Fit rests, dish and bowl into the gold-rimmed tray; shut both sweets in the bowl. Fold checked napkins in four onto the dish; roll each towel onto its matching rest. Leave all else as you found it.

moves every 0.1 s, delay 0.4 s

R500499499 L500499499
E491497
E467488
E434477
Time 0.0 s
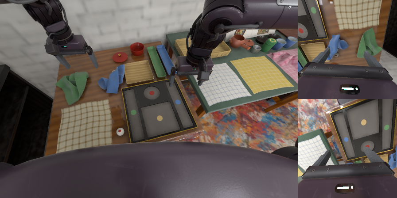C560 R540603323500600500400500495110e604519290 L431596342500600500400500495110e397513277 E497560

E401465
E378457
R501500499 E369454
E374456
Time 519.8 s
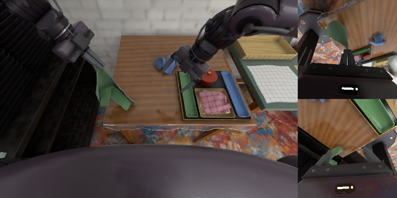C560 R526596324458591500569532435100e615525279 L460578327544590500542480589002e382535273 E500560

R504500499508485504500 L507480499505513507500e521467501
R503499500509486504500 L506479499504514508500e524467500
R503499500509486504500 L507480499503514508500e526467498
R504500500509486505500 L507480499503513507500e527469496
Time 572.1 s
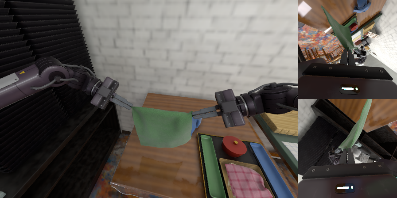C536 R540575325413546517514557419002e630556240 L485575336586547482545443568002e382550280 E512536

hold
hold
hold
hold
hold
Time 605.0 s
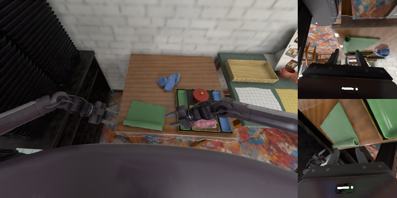C560 R528663306428570503555560442052e625571262 L454664310574567496513491599052e377576254 E503560

R500501499511489500500 L501500499514512499500
R500501499510491500500 L500501499514512499500
R500500499510491501500 L500500499514512499500
R500500498509491501500 L501500499514513499500
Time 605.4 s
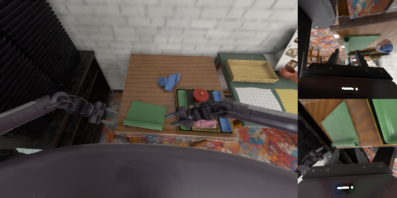C560 R528663306427569503560566455052e625571262 L454664310575567496522480595052e377576254 E503560

R501501498509492500500 L501500499514513499500
R500501499509492500500 L501500499514512498500
R500501499509492501500 L500500499514512498500
R500500499509492501500e499497504 L500500499514512499500
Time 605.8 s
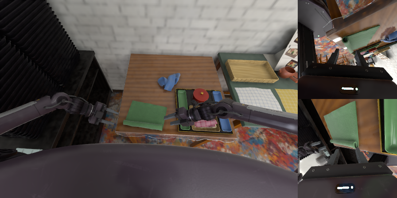C560 R528664306426568503565572477052e625571262 L454664310575566496541458581052e377575255 E503560

R500500499509492500500 L501500499514512499500
R500500499510492500500 L501500499514512498500
R500501499510492501500 L501500499514512498500
R500501498509492501500 L501500499514512499500
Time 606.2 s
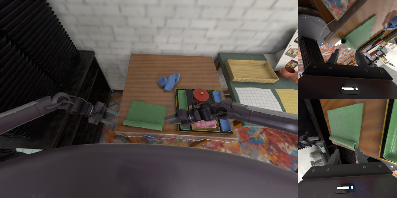C560 R528664306426567503566574493052e625571262 L454665310576565496552444564052e377575255 E503560

R500501498509492500500 L501500499514512499500
R500500499509492500500 L500500500514511499500
R500500500509492501500 L500500499514511499500
R500500500510492501500 L501500499514512498500
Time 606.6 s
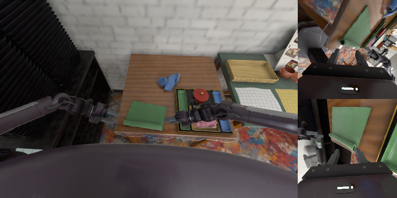C560 R528665306425566504566575512052e625571263 L454665310576564496560431540052e377575256 E503560

R500501499510492500500 L501500499514512498500
R501501498509492500500 L500500499514512499500
R500501499509492501500 L500501499515512499500
R500500499510492501500 L501501499515512499500
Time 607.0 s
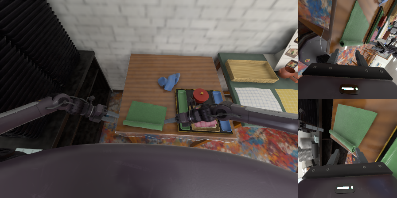C560 R528665306424565503562572530052e624571263 L454665310577564496564424513052e377575256 E503560

R500500499510493500500 L501500499514511498500
R501500499509493500500 L501499499514511498500
R500501498509492501500 L500500499515512499500
R500501499510492501500 L501500499515512499500
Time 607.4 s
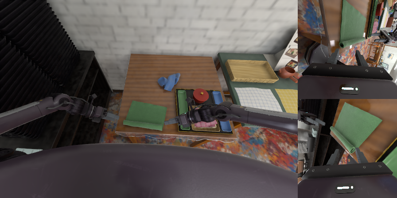C560 R528666305423564503557567548052e624571264 L454666310577563496562423484052e377575257 E503560

R500501499510492500500 L501500499514511499500
R500501499512491500500 L501500499514511498500
R500502498513490501500 L501501499514512498500
R500504498514489502500 L501502499515511498500
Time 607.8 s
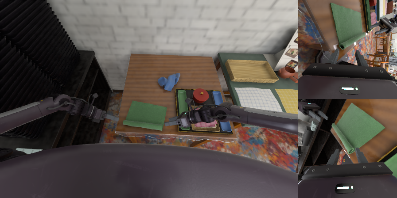C560 R528666305422562503549558565052e624571264 L455666310578563496554430453052e377575257 E503560

R500505499514489502500 L501503499515511498500
R500504499512491502500 L501504498514511498500
R500504499510493501500 L502503499514511498500
R500504498509494501500 L503503499515511497500
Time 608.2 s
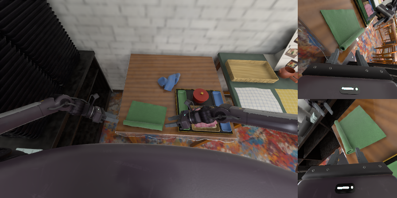C560 R528667305421561504539546580052e624571265 L455667310579561496543440433052e377575258 E503560

R500503498508494501500 L503504500515511497500
R500503499508495501500 L502504500515511498500
R500503500508495501500 L502503499515511498500
R500504499508494501500 L502504498515510497500
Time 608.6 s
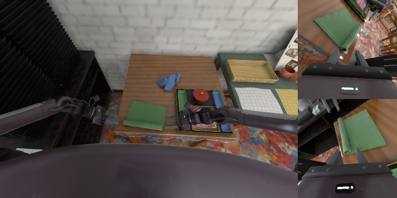C560 R528669305419559504527531591052e623572265 L456668310580560496529456415052e378576258 E503560

R499503499508494502500e496501507 L502504499515510497500
R499503498508495502500 L502504499515510497500
R500503500508496501500 L502503499514510498500
R500503499506496501500 L501503499512508499500
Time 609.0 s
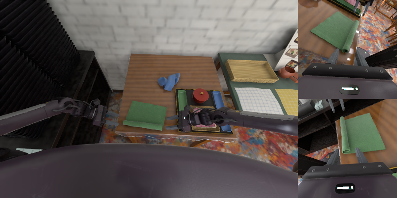C560 R528671305418557504518520596052e622573266 L456670310582557496512476404052e379577260 E503560

R500501498504497501500 L501502499508505499500
L501500499504503499500
R501500499
hold
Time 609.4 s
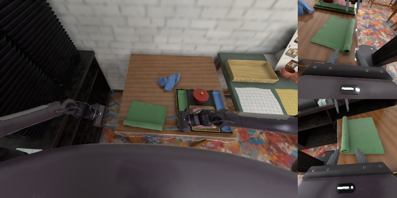C560 R527673305416555504511509599052e621574268 L457672310583555496496498400052e380578261 E503560

L500500499
hold
hold
L501499499500500500492
